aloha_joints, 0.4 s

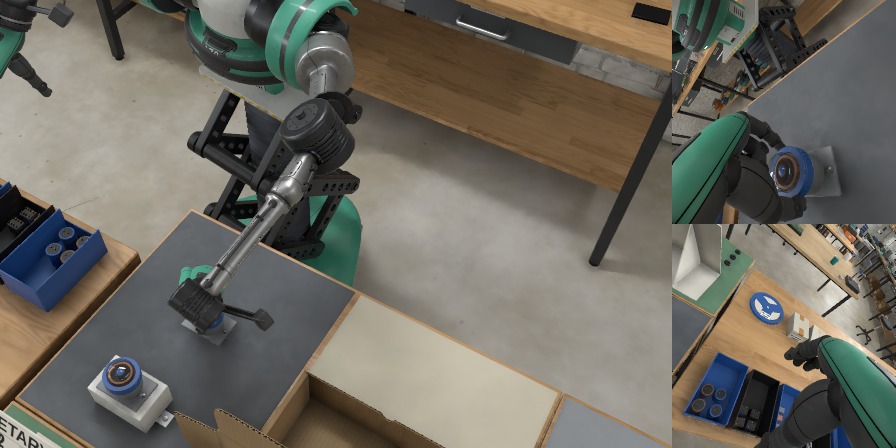R joints 117 11 -67 73 -113 102 -124, 560 15 1217, 0 0 -100, 100 0 0, 96, tips 15 -12 123, 21 106 124, 4 106 125, -13 107 122, -28 104 102. L joints -66 137 49 48 149 -103 -157, 531 355 925, 14 -23 -96, 86 52 0, 35, tips 15 -12 124, 15 -81 125, 6 -45 63, -10 -43 56, -22 -42 51. Torso joints 224. Base. Camera 914 952 2017, -48 -39 -78, -63 78 0
[-1.152, 2.396, 0.857, 0.843, 2.593, -1.798, -2.733, 0.37, 0.015, -0.012, 0.124, 0.015, -0.081, 0.125, 0.006, -0.045, 0.063, -0.010, -0.043, 0.056, -0.022, -0.042, 0.051, 2.046, 0.197, -1.174, 1.272, -1.975, 1.779, -2.172, 1.00, 0.015, -0.012, 0.123, 0.021, 0.106, 0.124, 0.004, 0.106, 0.125, -0.013, 0.107, 0.122, -0.028, 0.104, 0.102, 0.224, 0.000, 0.000, 0.000]

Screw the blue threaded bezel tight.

[-1.055, 2.287, 0.812, 1.026, 2.637, -1.568, -2.248, 0.42, 0.015, -0.010, 0.124, 0.015, -0.083, 0.125, 0.006, -0.045, 0.063, -0.011, -0.042, 0.056, -0.022, -0.042, 0.050, 2.046, 0.197, -1.174, 1.272, -1.975, 1.779, -2.172, 1.00, 0.015, -0.012, 0.123, 0.021, 0.106, 0.124, 0.004, 0.106, 0.125, -0.013, 0.107, 0.122, -0.028, 0.104, 0.102, 0.224, 0.000, 0.000, 0.000]
